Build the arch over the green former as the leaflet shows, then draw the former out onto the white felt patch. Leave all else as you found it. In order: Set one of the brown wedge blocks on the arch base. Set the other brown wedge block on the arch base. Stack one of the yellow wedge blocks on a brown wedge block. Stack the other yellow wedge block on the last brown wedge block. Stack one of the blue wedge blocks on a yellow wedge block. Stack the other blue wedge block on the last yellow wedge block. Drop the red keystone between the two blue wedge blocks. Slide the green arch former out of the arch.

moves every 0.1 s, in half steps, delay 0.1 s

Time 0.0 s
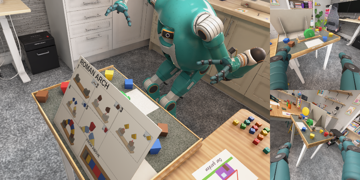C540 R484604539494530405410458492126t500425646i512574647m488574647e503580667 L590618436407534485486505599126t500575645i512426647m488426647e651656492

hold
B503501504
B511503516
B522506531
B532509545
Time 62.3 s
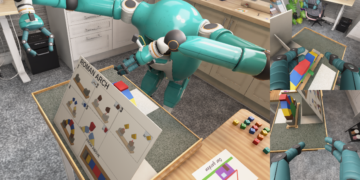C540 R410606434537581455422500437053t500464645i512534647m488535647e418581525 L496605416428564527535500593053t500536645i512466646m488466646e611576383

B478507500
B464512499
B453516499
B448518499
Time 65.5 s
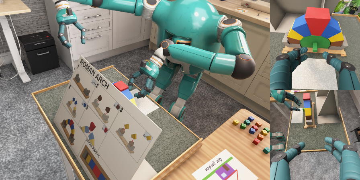C540 R440606455537581455422500437053t500464645i512534647m488535647e449581547 L510637415445571456437500578040t500529645i512472647m488472647e606591403

L478524483t500495500
L478528483i500506500m500506500
L482524486500500498500t500495500i500506500m500506500
L487518488t500495500i500506500m500505500
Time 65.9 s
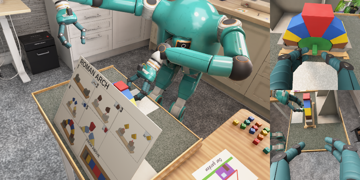C540 R440606455537581455422500437053t500464645i512534647m488535647e449581547 L506641413445571456437500578031t500525645i512476647m488477647e604593404

L491514491t500495500i500506500m500506500
L495508495t500495500i500506500m500506500
Lt500495500i500506500m500506500
Lt500495500i500506500m500506500
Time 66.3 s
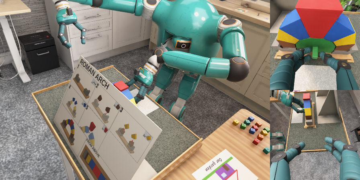C540 R440606455537581455422500437053t500464645i512534647m488535647e449581547 L504644411446571456437501578019t500519645i512483647m488483647e603595404

Lt500495500i500503500m500506500
Lt500498499i500503499m500503499
Lt500492497i500507497m500506497
Lt500487494i500511495m500511495
Lt500485493i500512495m500511495
Lt500485493i500512495m500512495
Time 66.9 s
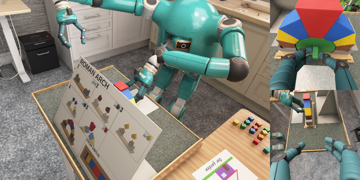C540 R440606455537581455422500437053t500464645i512534647m488535647e449581547 L504644411446571456437501578011t500515645i512487647m488487647e603595404

L504500502t500485494
L507500507
L513500512
L515500512
L516500514
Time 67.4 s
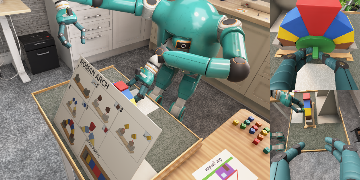C540 R440606455537581455422500437053t500464645i512534647m488535647e449581547 L505644412446571456437501578011t500515645i512487647m488487647e604595404

L520500517
L522500519
L522500517
L522500519
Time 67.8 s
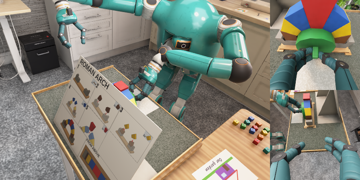C540 R440606455537581455422500437053t500464645i512534647m488535647e449581547 L509644416445571456437501578011t500515645i512487647m488487647e606595404

L524500521
L531500526e512494497
L537500531
L538502533
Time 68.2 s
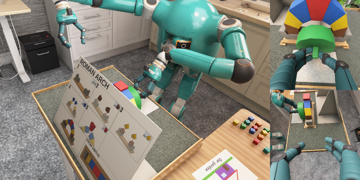C540 R440606455537581455422500437053t500464645i512534647m488535647e449581547 L515644420445571456437501578011t500515645i512487646m488487647e608595403

L535506530
L527510523
L520512517
L511512509
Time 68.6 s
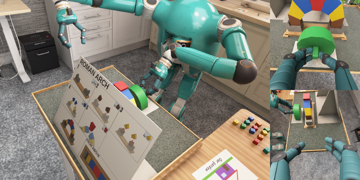C540 R440606455537581455422500437053t500464645i512534647m488535647e449581547 L523645426445571456438501578011t500515645i512488646m488487647e611596403

L504508502
L500504500
hold
hold
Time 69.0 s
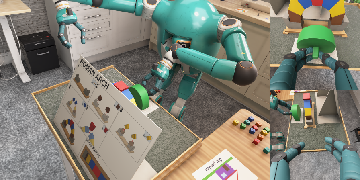C540 R440606455537581455422500437053t500464645i512534647m488535647e449581547 L524647428445571456437501578011t500515645i512488646m488487647e611598403

hold
Lt500489495i500508497m500509496
Lt500496499i500503499m500503499
Lt500501500i500499500m500499500
Lt500502500i500498500m500498500
Lt500503500i500497500m500497500
Lt500504500i500496500m500496500
Lt500507500i500492500m500492500
Lt500505500
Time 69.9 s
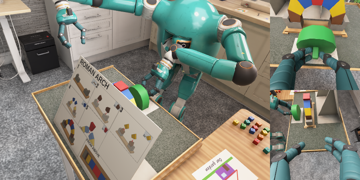C540 R440606455537581455422500437053t500464645i512534647m488535647e449581547 L524647427445571456437501578018t500519646i512485646m488484647e611598403

hold
hold
hold
hold
L505476505t500508500i500491500m500492500
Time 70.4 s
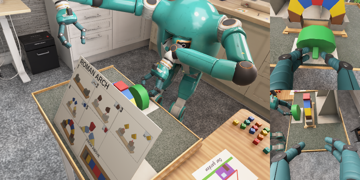C540 R440606455537581455422500437053t500464645i512534647m488535647e449581547 L524647427445571456437501578029t500524646i512478646m488477647e611598403

L511448509t500516500i500483500m500483500
L514422514t500523500i500476500m500476500
L516410516t500526500i500473500m500473500e502436496
L516414514t500526500i500474500m500473500
